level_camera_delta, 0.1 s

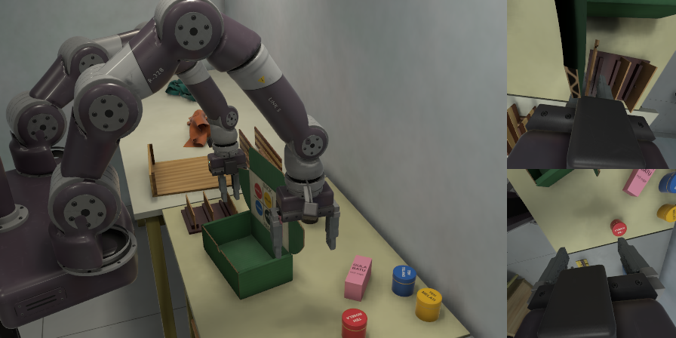R 69 605 822, -1 100 0, 98 1 20, 94. L -97 753 1262, 3 99 -12, -96 -1 -30, 24. Base. Camera 821, -2 47 88, 100 4 0

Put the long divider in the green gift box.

R500500500 L501517500500500500500 B500500500
